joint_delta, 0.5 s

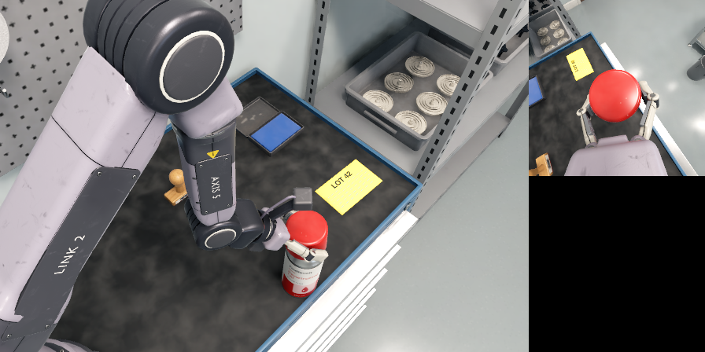R joints 2 41 140 21 -47 -5, 413 -70 170, 66 -29 -70, -34 -94 7, 64. Camera 117 -251 810, 42 39 -82, 71 -71 2

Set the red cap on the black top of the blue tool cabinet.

R443479383547643474491
